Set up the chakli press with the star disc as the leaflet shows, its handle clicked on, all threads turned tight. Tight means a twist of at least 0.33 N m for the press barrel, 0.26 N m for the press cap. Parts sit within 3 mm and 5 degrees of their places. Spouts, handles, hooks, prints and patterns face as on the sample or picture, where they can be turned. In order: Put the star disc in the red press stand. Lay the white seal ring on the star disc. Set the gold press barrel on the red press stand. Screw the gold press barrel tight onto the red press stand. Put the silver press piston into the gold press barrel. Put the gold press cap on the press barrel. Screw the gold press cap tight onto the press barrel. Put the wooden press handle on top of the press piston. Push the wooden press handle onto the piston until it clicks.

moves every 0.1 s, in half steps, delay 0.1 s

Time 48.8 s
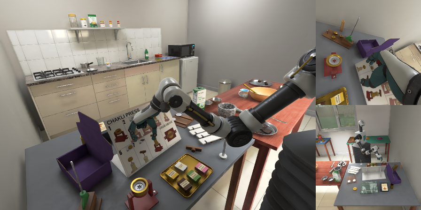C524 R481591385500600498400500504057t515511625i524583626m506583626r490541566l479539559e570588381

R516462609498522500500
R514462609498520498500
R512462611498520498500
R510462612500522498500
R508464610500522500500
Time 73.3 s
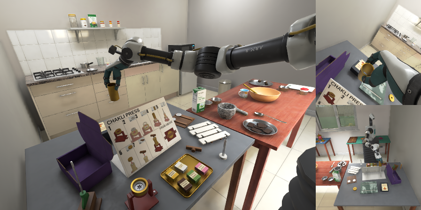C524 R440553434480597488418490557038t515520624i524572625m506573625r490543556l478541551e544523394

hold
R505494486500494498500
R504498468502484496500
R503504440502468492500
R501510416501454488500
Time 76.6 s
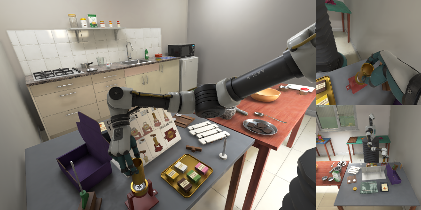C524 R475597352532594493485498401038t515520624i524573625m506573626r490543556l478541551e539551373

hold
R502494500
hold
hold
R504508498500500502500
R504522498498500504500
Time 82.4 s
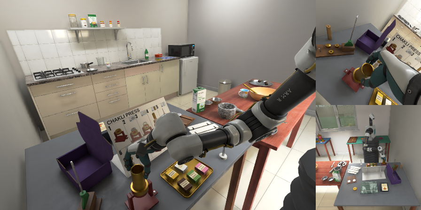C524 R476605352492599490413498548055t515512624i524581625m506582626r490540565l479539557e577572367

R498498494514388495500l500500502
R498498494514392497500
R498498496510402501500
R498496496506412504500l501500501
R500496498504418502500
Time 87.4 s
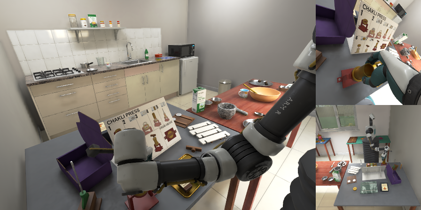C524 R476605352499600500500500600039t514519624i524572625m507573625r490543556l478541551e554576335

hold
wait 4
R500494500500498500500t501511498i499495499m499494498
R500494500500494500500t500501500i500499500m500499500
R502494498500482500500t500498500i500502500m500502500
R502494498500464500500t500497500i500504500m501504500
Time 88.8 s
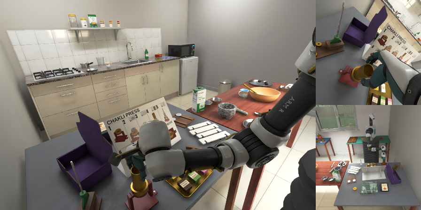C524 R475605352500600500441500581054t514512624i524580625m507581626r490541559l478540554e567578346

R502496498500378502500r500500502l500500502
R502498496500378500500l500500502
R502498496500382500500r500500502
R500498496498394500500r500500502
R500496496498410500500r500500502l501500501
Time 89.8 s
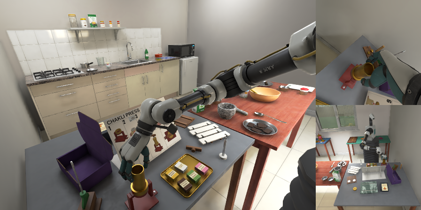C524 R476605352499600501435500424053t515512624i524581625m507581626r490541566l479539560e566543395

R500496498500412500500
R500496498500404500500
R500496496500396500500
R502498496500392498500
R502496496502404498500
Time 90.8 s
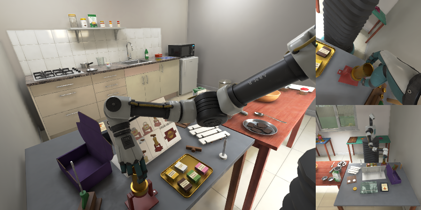C524 R475605352499600499550500414053t515512624i524581625m507581626r490541566l479539560e539555367

hold
hold
R502498498
R502500498
hold
hold
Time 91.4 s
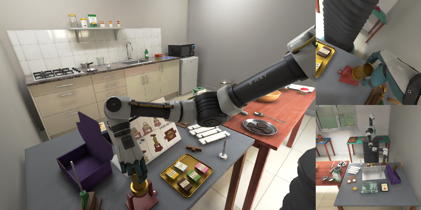C524 R475605352500600500550500413053t515512624i524581625m507581626r490541566l479539560e539555366

hold
Rt500505500i500495500m500494500
R504496498500504500500
R504496498500510500500t500505500i500495500m500494500
R504496500500520500500t500504500i500495500m500494500
R502496500500538500500t500504500i500495500m500494500
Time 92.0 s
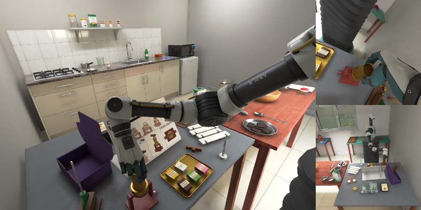C524 R475605352500600499546500411043t515517624i524576625m507575626r490541566l479539560e539556367

R502496500500560500500i500499500m500499499
R502498502500584500500t501504500i499498500m499497499
R502498502500602500500t501512498i499495499m499493497r500500498l500500498
R502496500500602502500t502518496i499490498m499488497r500500497
R502496500500598502500t502518496i499489498l501500497
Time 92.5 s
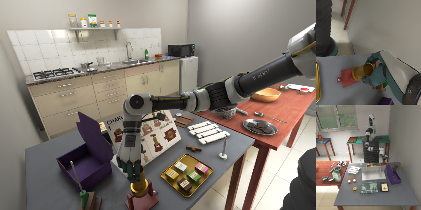C524 R475605352500600500486500401040t515520624i524575626m506575626r490541565l479539559e552551382

R500498498500592502500t502519496i499488498m500486497r500500497
R500498498500586500500m500487496r500500497l501501497
R502496498498580500500
R502496498498578502500r500500497l500500498
R502496498500580502500l500500498
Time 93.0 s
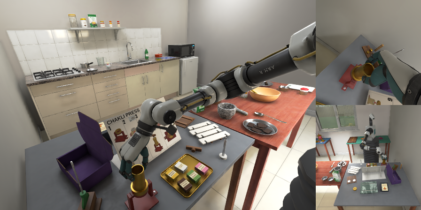C524 R476605352500600500423500436039t515520624i524574626m506573626r490540561l479540555e567544394

R500496498500582502500r500501497l500500498
R500498498500592500500
R500496498500604500500r500501498l500501498
R500496498502612500500
R498496498502616500500
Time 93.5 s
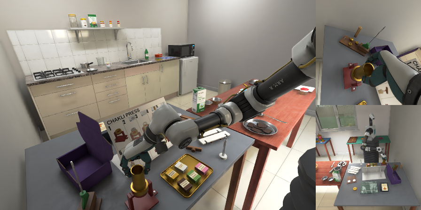C524 R476606352500600499400500508039t515520624i524573626m506573626r490541557l478540552e576561382

R498498498502618500500t501520496m500489497r500501499l500501499
R498498498500620500500
R500496498502618500500
R500496498502616498500
R500496498502604498500
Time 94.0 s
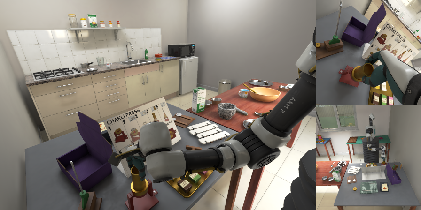C524 R476606352499600499452500588039t514519625i524572626m507573626r490542556l478542551e567578346

R500496498500582500500
R500496498502550500500
R500496500500524500500
hold
Rt505521496r499501500
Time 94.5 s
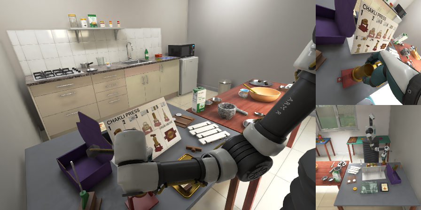C524 R476606352499600500500500600039t513519624i524572626m507573626r490542556l478542551e554576334

hold
Rt504516497i499493499m500492498r500501500
R500496498500498500500t501506499i499498499m500497499r501500500
R500496498500494500500t499499500i500501500m500501500r501499500
R500496498500480500500t499497500i500503500m500503500r500499500
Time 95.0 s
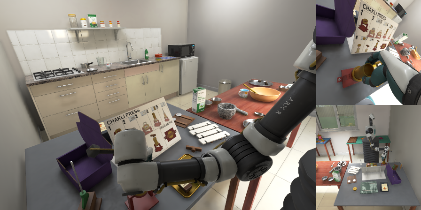C524 R476606352499600500500500600040t513518624i524573625m507574626r490543556l478542551e554576335

R500496498502462500500t500495500i500505500m500505500
R502498498502430500500t501493500i500508500m500508500r500499502l500498504
R504498500500402500500t502496500i500506500m500505500r500498506l500499503
R504498500500386500500t502499500r500500505l501498506
R502496500500380500500m500500499r500499503l501500503
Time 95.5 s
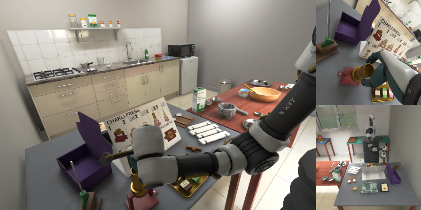C524 R475606352500600500449500586055t514511625i524581626m507581626r491540560l478540554e563578341

R502496500500378500500r500500502l500500503
R502496498500378502500r500500502l500500502
R502498496500378500500r500500502
R502498496498382500500r500500502
R500496496498394500500i499500500r500500502l500500501
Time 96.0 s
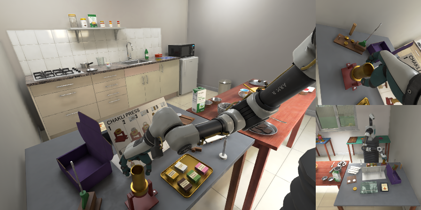C524 R476606352500600501400500502054t515512625i524581626m507581625r490541564l478540558e576566376

R500496498498406500500
R498496498498416500500r500500502
R498496500500420500500l501499501
R498496500500422500500
R500498500500422498500
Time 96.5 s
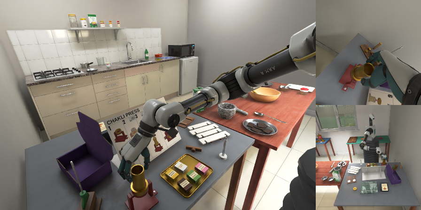C524 R476606352499600501427500432054t515512625i523581626m507581625r490540566l479539559e568544394

R498496498500416498500
R500496496500410500500
R500496496500404500500
R502496496500396500500
R502496496500394500500
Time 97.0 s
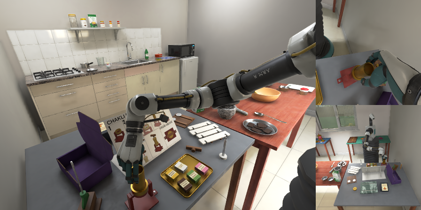C524 R475606352499600501492500400054t515512625i523581626m507581625r491540566l479539560e555550385

R502496496500404498500
R502496496502430498500
R502496498502462498500
hold
hold
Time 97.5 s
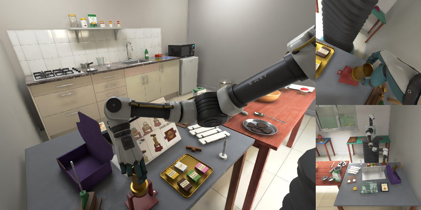C524 R475605351500600499550499413054t515512625i523581626m507581625r491540566l479539560e539556367

hold
hold
hold
Rt500505500i500495500m500495500
R502498498500504502500
R502498500500510502500m500495500
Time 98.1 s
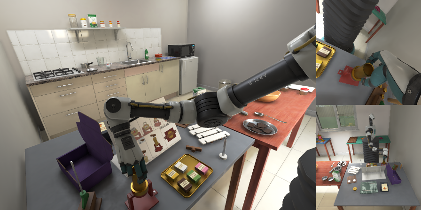C524 R475606352500600500550500413049t515514625i523579626m507579625r491540566l479539560e538556366

R504496500500518500500t500504500i500495500m500495500
R504496500500538500500t500504500i500495500m500495500
R502496500500560500500t500504500i500494500m499500500
R502496500500586500500i500498499m500499499
R502496502500602500500t502511498i500495499m500495499r499500498l500501498
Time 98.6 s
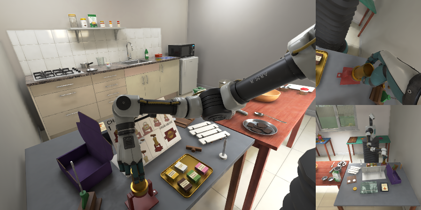C524 R475606352500600500521500402041t514518625i524574626m506575625r491540566l479539560e544555373

R502498502500602502500t502518496i499491498m500491498r500500497l500500497
R502498500500598502500t503519496i499489498m500490498l501500497
R502496498498592502500t502519496i498487498m499488497r500500497l501500497
R500496498498586500500r500500497
R500496496498580500500l500500498
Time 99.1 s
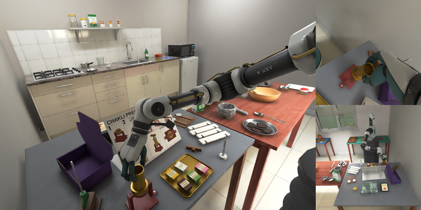C524 R476606352500600500443500418038t514521624i524574626m506574625r490540563l479539556e562545392

R500496496500580502500m500489497r500500497l500500498
R500496496500580502500
R500496498500582502500r500500497l500501498
R500498498500592500500
R500498498500604500500
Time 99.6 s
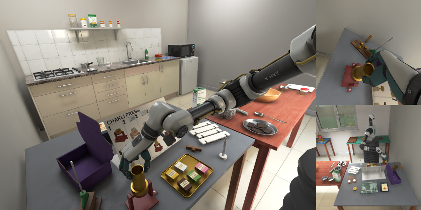C524 R476606352500600500406500465038t514520624i524574626m506573625r491540559l479539554e573551391

R498496498500612500500t503520495m500490497r499501498l500501498
R498496498502616500500
R498498498502620500500
R500498498502618500500m500491497r500502499l500501499
R500496498502618500500
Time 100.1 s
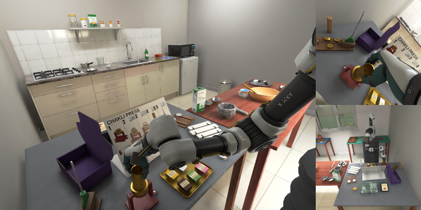C524 R476606352499600499422500562038t515519624i524573626m506572625r490541557l478541551e573575359

R498496498502618498500
R498496498502604498500
R498496498500582498500
R500496500500550500500
R500496500500524500500
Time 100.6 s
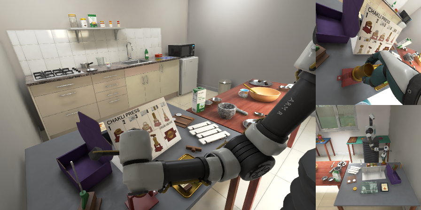C524 R476606352499600500494500600038t513520624i524573626m506573625r490543556l478542551e556577336

hold
hold
Rt503516497i499492498m500493498
R500496500500494500500t501505499i500497499m500498499
R500496500500480500500t500499500i500501500m500501500
R500496500500462500500t500497500i500503500m500503500
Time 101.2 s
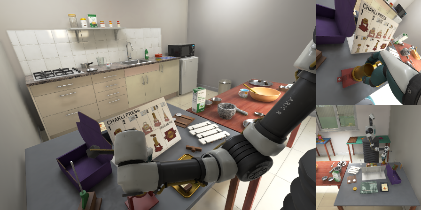C524 R476606352499600500499500600039t514519624i524573625m506573625r490543556l478542551e554576335

R500496498500430500500t500496500i500505500m500505500
R500498498502402500500t501494500i500508500m500508500r500500503l500498504
R502498500502384500500i500506500m500505500r500499504l500499503
R504496500500380500500t501498500i500503500r500498507l501498506
R504496500500378500500r500499504l501499503
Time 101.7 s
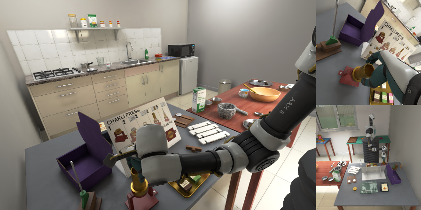C524 R475606352500600500441500581053t514512624i524581626m506581625r490542558l478540553e567578346

R502498498500378502500r500500504l500500502
R502498496500378500500r500500502l500500502
R502498496498380500500r500500502
R502496496498392500500r500500502
R500496498498406500500r500500502l500500502
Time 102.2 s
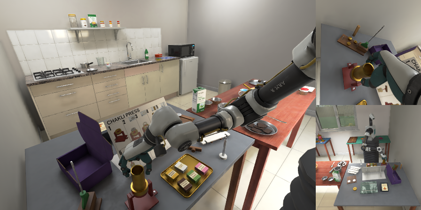C524 R476606352500600501400500492054t515512624i524581626m506581625r490541564l478540557e575561382

R500498498500416500500r500499501
R498498498500420498500r500499501
R498496498500420498500l501500501
R500496500498420498500
R500496500498416500500
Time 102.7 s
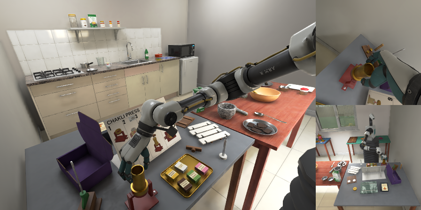C524 R476606352500600501432501427054t515512624i524581626m506581625r490540566l478539559e566544394

R500496498500412500500
R500496496500404500500
R502496496500394500500
R502496496500394500500
R502496496500406500500
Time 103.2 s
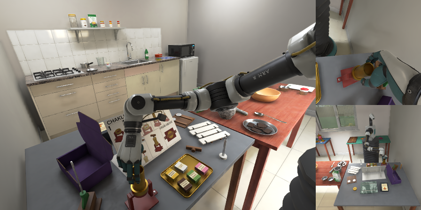C524 R475606352499600500502500400054t515512624i524581626m506581625r490540566l479539560e551552381

R502498496502430498500
R502498498502462498500
R504498500
R504496502502498500500
hold
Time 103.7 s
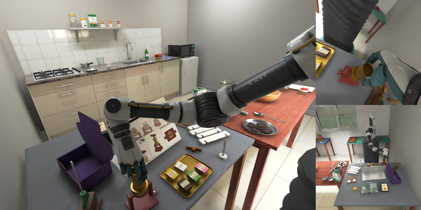C524 R475606351500600499550499413054t515512624i524581626m506581625r490540566l479539560e538556366

Rt500504500i500496500m501497500
Rt500505500i500495500m501495500
R502498498500502500500i500495500
R502498500500508500500t500501500i500499500m500499500
R502496500500516500500t501509499i499495499m499496499r500500499l500500499
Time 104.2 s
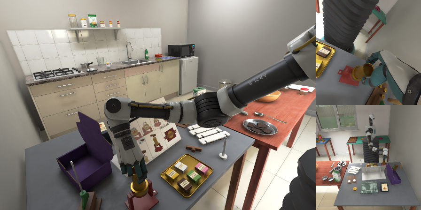C524 R475606352500600500550500413045t515516624i524577626m507577625r490540566l479539560e538556366

R504496500500536502500t500502500i500498500m500499500r500500499
R502496500500556502500t501511498i499493499m500494499r500500498l500500498
R502496500500582500500t501512498i499493499m500494499r500500497l500500497
R502498500500600500500t502511498i499492499r500500497
R502496500500604500500t501508499i499493499r500500497l501500497
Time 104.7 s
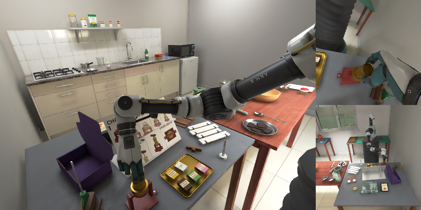C524 R475606352500600500515500401039t515520624i524575625m506574625r490540564l479539558e547554377

R502496500500598502500t501505499i499495499m500496499r500500497
R502498498500592502500t501503500i500496500m500497500r500500497l501501498
R502498498500586502500t501502500m500498500r500501498l500501498
R502498498498580502500t501502500i500497500
R500498498498578502500t501501500m500499500r499501501l500500501
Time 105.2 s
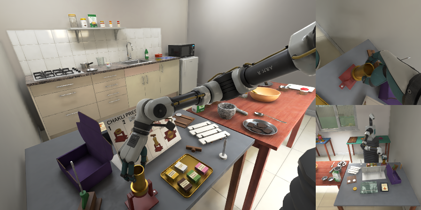C524 R476606352500600501439501421040t515519624i524575626m506574625r490540560l479540554e564544393

R500498498500582500500i499498500l500499502
R500498498500586500500t501501500r500500503l500499503
R500498498500592500500t501501500
R500498498500602502500r500500502
R500498498502614500500l500500501
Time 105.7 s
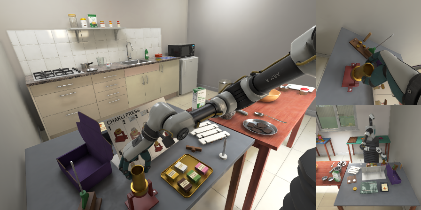C524 R476606352500600499402500478041t515518624i524575626m506574625r490540562l479540556e574555387

R500498498502620500500r500500501
R500498498500622500500t500501500r500500501l500500501
R500498496500622500500r500500501
R500498496502610498500
R500498496502572498500r500500501l501500501
